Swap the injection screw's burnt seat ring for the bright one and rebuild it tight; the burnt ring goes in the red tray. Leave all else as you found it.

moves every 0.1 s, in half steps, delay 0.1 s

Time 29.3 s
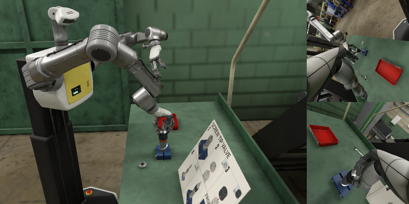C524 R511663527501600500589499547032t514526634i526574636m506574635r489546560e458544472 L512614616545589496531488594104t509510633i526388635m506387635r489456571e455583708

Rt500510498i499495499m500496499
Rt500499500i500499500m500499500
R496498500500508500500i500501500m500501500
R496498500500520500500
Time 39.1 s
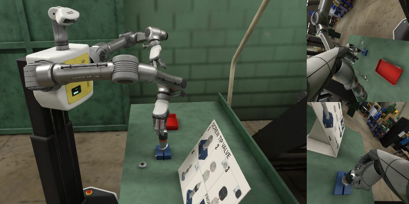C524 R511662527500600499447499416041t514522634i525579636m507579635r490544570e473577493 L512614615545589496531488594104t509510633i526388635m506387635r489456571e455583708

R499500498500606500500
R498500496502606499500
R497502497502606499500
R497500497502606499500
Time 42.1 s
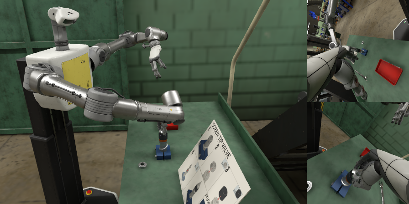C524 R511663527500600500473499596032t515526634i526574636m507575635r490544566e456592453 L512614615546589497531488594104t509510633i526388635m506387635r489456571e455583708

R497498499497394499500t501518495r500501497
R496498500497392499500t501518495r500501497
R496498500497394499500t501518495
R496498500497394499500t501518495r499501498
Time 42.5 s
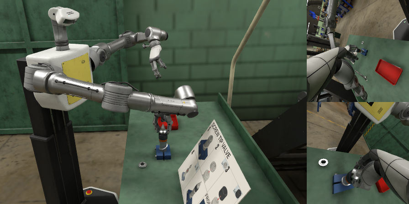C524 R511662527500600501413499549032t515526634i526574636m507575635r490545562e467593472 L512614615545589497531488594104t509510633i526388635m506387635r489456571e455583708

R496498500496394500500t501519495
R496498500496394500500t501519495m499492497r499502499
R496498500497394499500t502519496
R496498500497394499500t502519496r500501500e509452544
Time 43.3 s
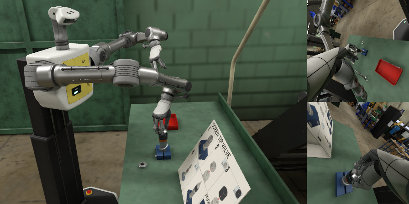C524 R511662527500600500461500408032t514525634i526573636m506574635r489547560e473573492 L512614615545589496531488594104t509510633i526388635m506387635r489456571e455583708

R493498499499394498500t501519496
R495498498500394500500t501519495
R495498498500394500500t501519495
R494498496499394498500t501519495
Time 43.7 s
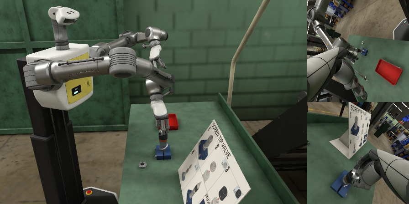C524 R512662527500600500529500404032t514526634i526573636m506574635r489547560e470565488 L512614615545589496531488594104t509510633i526388635m506387635r489456571e455583708

R494498496499394498500t501519495e472458449
R494498496500394500500t501518495
R494498496503394501500t501518495i498490497
R496498495502394499500t501518495
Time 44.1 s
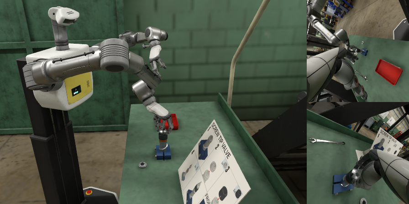C524 R511662527500600499588500453032t515526634i526574636m506575635r489547560e465556477 L512614616545589496531488594104t509510633i526388635m506387635r489456571e455583708

R494498496502394499500t501518495e463476444
R494500496503396501500t501519495
R496498495503416501500t501518495
R496498495504458498500t501517496m500491497
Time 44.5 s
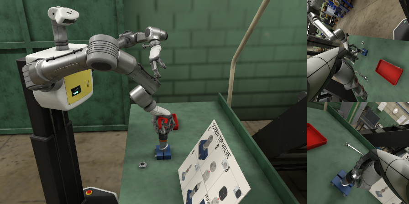C524 R511662527500600499596501529032t515527634i526574635m506575635r489547560e457550466 L512614615546589496531488594104t509510633i526388635m506387635r489456571e455583708

R497498497t501517496
Rt501518496
Rt501518496
Rt500510498i499494499m500495499
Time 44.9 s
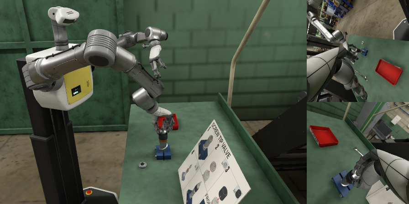C524 R511662527500600500589500546032t515526634i526574635m506575635r489547560e457548467 L512614615545589496531488594104t509510633i526388635m506387635r489456571e455583708

Rt500501500i500499500m500499500
R497498497500506500500t500499500i500501500m500501500
R497500497500518500500
R495500498501542502500t500499500i500501500m500501500e505530487
R495500498500578500500i500501500m500501500e517538503
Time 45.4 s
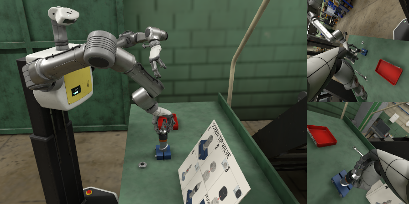C524 R511662527500600500591500541036t514524634i526576636m506576635r489547560e456549465 L512614615545589496531488594104t509510633i526388635m506387635r489456571e455583708

R496498500499602498500t500498500i500502500m500502500
R496496502499610498500e542528562
R496498502500612500500t500499500
R496500502497612499500i499501500r500498505
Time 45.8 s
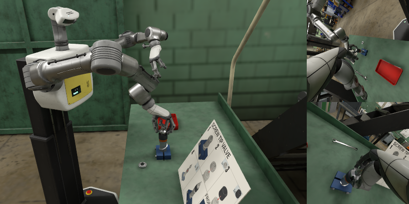C524 R511662526500600501597500474039t514523634i526578636m506578635r489547560e462556470 L512614615545589497531488594104t509510633i526388635m506387635r489456571e455583708

R496500502497612499500r501497507
R497498499498612501500r501497507
R497500499498610501500r500499506
R496500500498610501500
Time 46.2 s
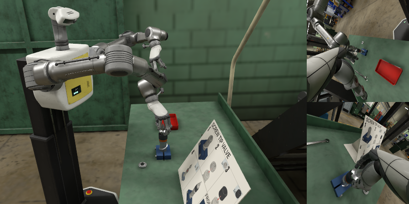C524 R511662527500600500545500411040t514522634i525579636m506579636r489544567e469564484 L512614615545589497531488594104t509510633i526388635m506387635r489456571e455583708

R496500502500612500500
R498500501500612500500
R497500499500612500500e511546528
R497500497500610500500
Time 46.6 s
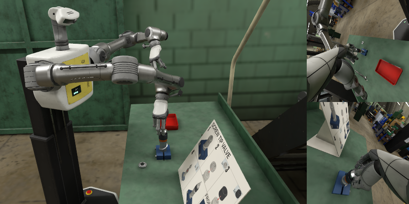C524 R511662527500600500465500406040t514522634i525579636m506579636r489544570e473576492 L512614615546589496531488594104t509510633i526388635m506387635r489456571e455583708

R499498498500612500500e501544497
R499500498502612499500
R498500496501610497500
R497500497502610499500
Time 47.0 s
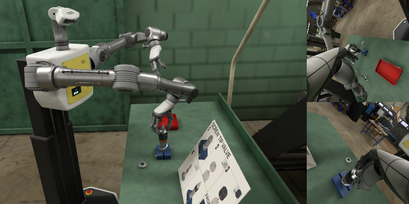C524 R511662527500600499404500473040t514522634i525579636m506579636r489544570e472586488 L512614615545589496531488594104t509510633i526388635m506387635r489456571e455583708

R497500497502612499500r500500501
R498500496502614499500
R497498497502612499500
R497498497502612499500
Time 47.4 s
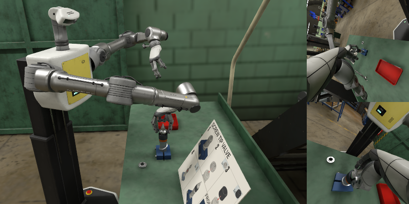C524 R511662527500600499410500543040t514522634i525579636m506579636r489544571e468591475 L512614615545589496531488594104t509510633i526388635m506387635r489456571e455583708

R497498499504614498500
R499496498504614498500
R497496499504592498500
R497496499505548497500
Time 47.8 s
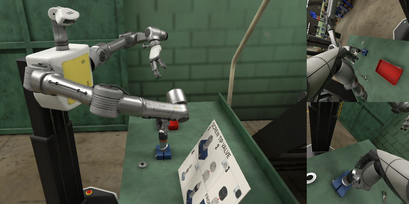C524 R511662527499600498472501596040t514522634i525579636m506579636r489544571e457590454 L512614615545589496531488594104t509510633i526388635m506387635r489456571e455583708

R497498499504514498500
hold
hold
hold
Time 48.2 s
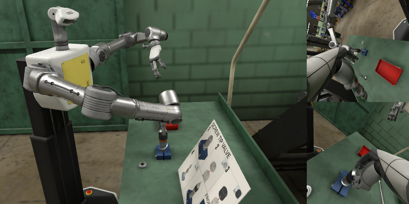C524 R511662527499600500492500600040t514522634i525579636m506579636r489544571e454589449 L512614615545589496531488594104t509510633i526388635m506387635r489456571e455583708

Rt500501500i500497500m500498500
R497498499t501505500i500494500m500495500
Ri500494500m500495500
Rt501504500i500494500m501500500
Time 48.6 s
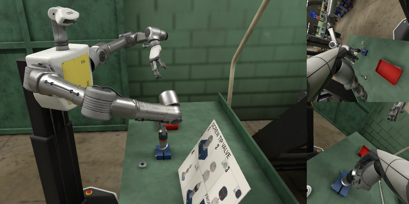C524 R511662527500600500492500600037t514524634i525576636m506577636r489544571e454589449 L512614615546589496531488594104t509510633i526388635m506387635r489456571e455583708

Rt500504499i500497499m500498499
R497498497500496500500t501511497i499494498m500494497r500500497
R497498497500486500500t501518495i499491497m500490496
R497498499500470500500t501518496r500500497
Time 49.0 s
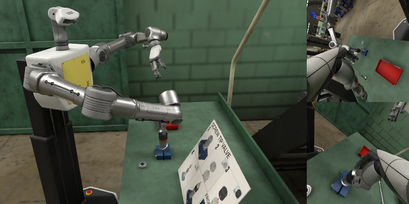C524 R511662527499600500489500599033t515526634i526575636m507576635r489544570e454590449 L512614615545589496531488594104t509510633i526388635m506387635r489456571e455583708

R497498499500436500500t501518496i499490498r500500497
R497498499500404500500t501517496r500500497
R498498501500392500500t501517496r500500497
R496498502497390499500t501517496r500501497
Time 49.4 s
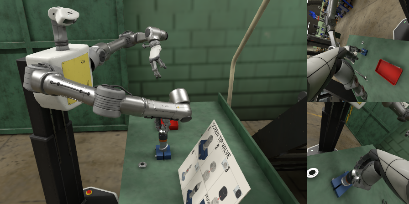C524 R511662527500600501440499580032t515526634i526574636m507575635r489544566e460592459 L512614615545589497531488594104t509510633i526388635m506387635r489456571e455583708

R496498500497388499500t501518496m499491498r500501497
R496498500498388501500t501518496r500501497
R496498500497390499500t501518496r500501497
R496498500497388499500t502519495
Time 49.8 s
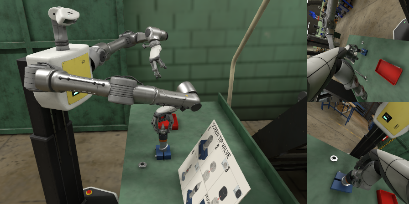C524 R511662527500600501400499510032t514526634i526573636m506575635r489545562e470591480 L512614615545589497531488594104t509510633i526388635m506387635r489456571e455583708

R496498500497388499500t502519495r500501499
R496498500497390499500t502519496i499492498r500501499
R494498501497388499500t502519496
R494498501497388499500t502519496
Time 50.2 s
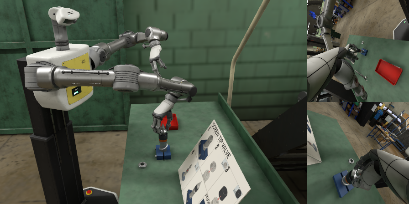C524 R511662527500600501426500433032t514525634i526573636m506574635r489546560e473582491 L512614615545589496531488594104t509510633i526388635m506387635r489456571e455583708

R494498501497388499500t502519496
R493498499499388498500t502519495
R493498499500388500500t502519495
R495498498500388500500t502519495
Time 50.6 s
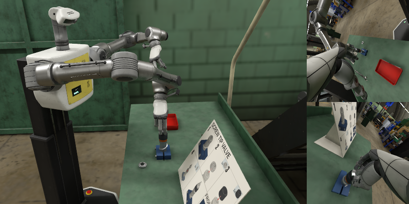C524 R512662527500600500511500401032t514526634i526573636m506574635r489547560e471568490 L512614615545589496531488594104t509510633i526388635m506387635r489456571e455583708

R494498496500388500500t501519495e480446465
R494498496499388498500t501518495
R494498496502390499500t501519495
R494498496502396499500t501519495
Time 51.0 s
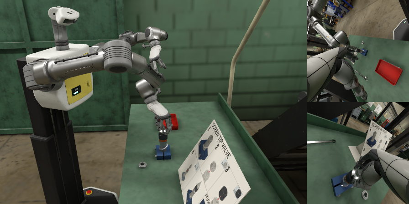C524 R511662527500600499574499433032t515526634i526574636m506574635r489547560e468559483 L512614616545589496531488594104t509510633i526388635m506387635r489456571e455583708

R494498496502434499500t501518495i498491497
R495498498502476499500t501518495
Rt501518495
R496498502t501518496m501492497
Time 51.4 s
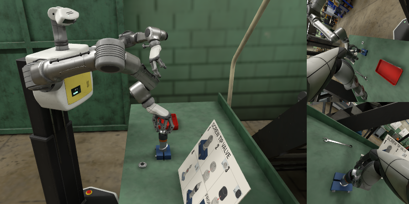C524 R511662527500600500594500467032t515526634i526574635m506575635r489547560e463555473 L512614615545589496531488594104t509510633i526388635m506387635r489456571e455583708

Rt501518496
Rt501518496
Rt501509498i499495499m500496499
Rt500500499i499500500m499500500
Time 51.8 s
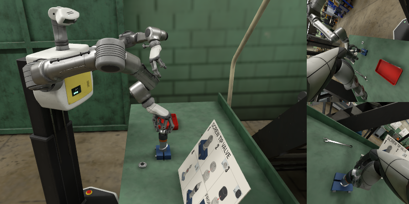C524 R511662527501600500594500466032t515526634i526574635m507575635r489547560e463555473 L512614615545589496531488594104t509510633i526388635m506387635r489456571e455583708

Rt500499500i500501500
Rt500499500m500501500
Rt500499500i500501500
Rt500499500m500501500
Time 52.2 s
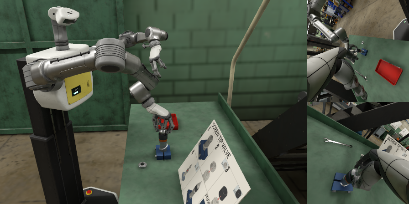C524 R511662527500600500594500466036t514524634i526576635m506576636r489547560e463555473 L512614615545589496531488594104t509510633i526388635m506387635r489456571e455583708

R497506499t499495500i500505500m500505500r500500501
R497520499t499496500i500506500r500498505
R497528499i500504500r500497507
R497528499r500497507
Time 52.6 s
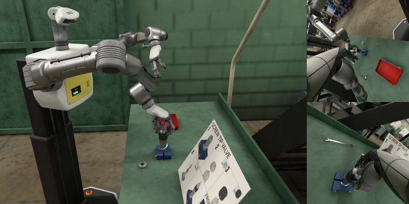C524 R511665527500600500594500466045t514520634i526582635m506581636r489545563e463557473 L512614615545589496531488594104t509510633i526388635m506387635r489456571e455583708

R497518499r500499506
R496508500m501500500
Rr500500503
R497498499
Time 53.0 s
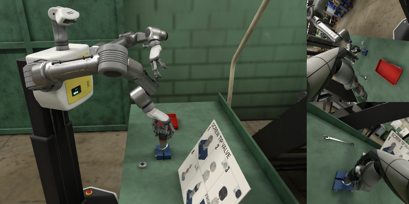C524 R511669527500600500594500466046t514520634i526582635m507581636r489543570e465560474 L512614615545589496531488594104t509510633i526388635m506387635r489456571e455583708

hold
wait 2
R499498498
hold
hold
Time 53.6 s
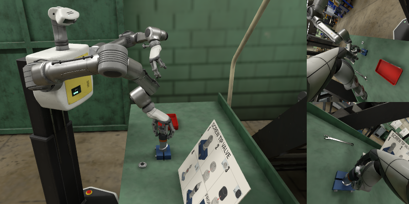C524 R511668527500600500594500466046t514520634i526582635m507581636r489543571e465560474 L512614615545589496531488594104t509510633i526388635m506387635r489456571e455583708

hold
Rt500503501i500496500m500496500 Lt501495501i500504501m500504500
Rt501504501i500495500m500494500 Lt501491501i500508501m500507500
Rt501504500i500495500 Lt502489500i500510500m500510500
Rt500501500i500495500m500494500 Lt502490500i500510500m500510500
Rt501509498i499496499m500496498 Lt502491500i500509500m500511500
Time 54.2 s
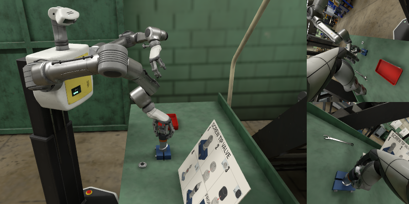C524 R511668527500600500594500466039t514522634i526578636m507577636r489543571e465560474 L512614615545589496531488594087t510500634i526398636m506396635r489456571e455583708

Rt502525494i498489498m499489496r500501497 Lt502490500i500510500m500511500
Rt504540486i498483495m499484493r500500497 Lt502489500i500510500m500511500
Rt505541484i498481494m499481492r500500497 Lt502490500i500510500m500511500
Rt504541485i498479494m499480492r500500497 Lt500496500i500501500m500503500
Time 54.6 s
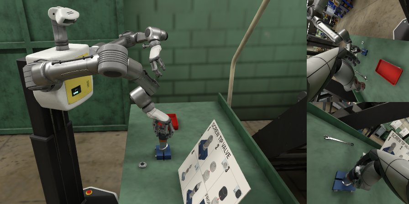C524 R511669527500600500594500466035t514525634i526577635m507576635r489544569e465560474 L512614615545589496531488594061t512487634i526410636m506410635r489456571e455583708

Rt504540485i497478494r500500497 Lt501484498i499507499m500508498r500500498
Rt504540485r500500497 Lt500501500i500502500m500502500r500501500
Rt504540484r500501497 Lt500497500i500503500m500503500
R497492499t504540484r500501497 Lt499506501m500499501r500500501
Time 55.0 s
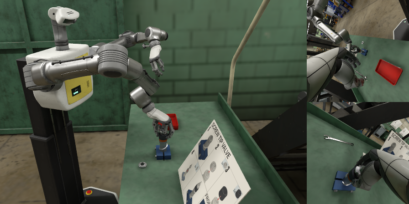C524 R511669527501600500594500466035t514525634i525577635m506575635r489543565e465560474 L512614615545589496531488594047t514479634i525416635m506416635r489457571e455583708

R497482499t504540484r500501497
R497478499500488500500t504540485r500501497
R496484500500466500500t503540485i498478493
R496490500500450500500t503540485r500501499
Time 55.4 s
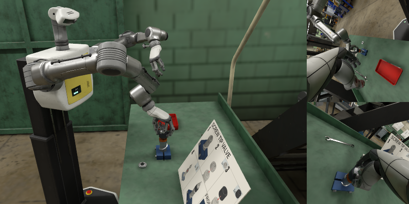C524 R511666527500600500596500473035t514525634i525577636m506575635r489545561e464558473 L512614615545589496531488594051t513483634i525415636m506416635r489456571e455583708

R497492497500444500500t503540484r500501499
R498492496502444499500t503540484e481480478
R497490497502444499500t503540484e484480483
R497490499500446500500t503540484e486472493
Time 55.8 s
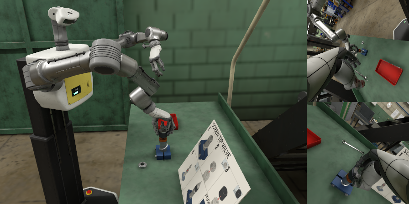C524 R511665527500600500599500514035t514525634i526577635m506575635r489546560e460555467 L512614615545589496531488594051t513483634i525415636m506416635r489456571e455583708

R497492499500446500500t503540484e494464516
R496478495502458499500t503540484
R494454492t503540484
R483450473502502499500t503540485
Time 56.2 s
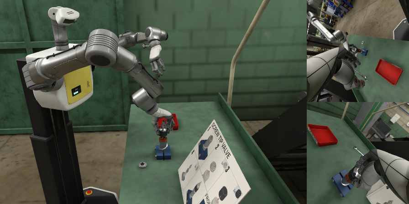C524 R511662526500600500589500546035t514525634i526577635m506575635r489546560e457547468 L513614615545589496531488594051t513483634i525415636m506416635r489456571e455583708

R467464443500514500500t502540485
R454480420501522502500t502540484 L493504481500506500500
R448488411501524502500t502540484 L494518454500514500500
R448492411500524500500t502540484 L496532429499522503500e565524470
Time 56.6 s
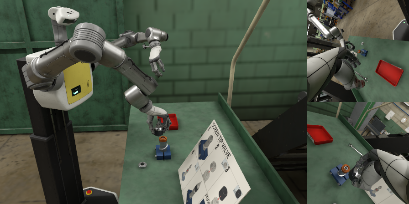C524 R504656514500600501594499535035t514525634i526577635m506575635r489546560e448541459 L512615613545589495534488593051t513483634i525415636m506416635r489456571e456582708

R451492412500524500500t502540484 L497542416497528503500e592570451
R453492416498524501500t502540485 L497546407497530503500e599590437
R450490415499524503500t502540485 L494546406496530502500e595590424
R449490413501524502500t502540484 L493544402496530502500
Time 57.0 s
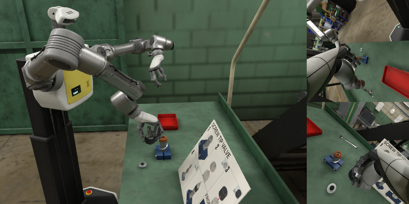C524 R495654495501600500598499518035t514525634i526577635m506575635r489546560e434542443 L512625594541590485553490584051t513483634i525415636m506416635r489456571e473593698

R447490412500524500500t502540484 L493544402497530503500
R448488411498524501500t502540484 L493544402497530503500
R451490412498524501500t502540485e418508456 L493546404497530503500
R457490425500522500500t501540485e419518458 L494546406496530502500
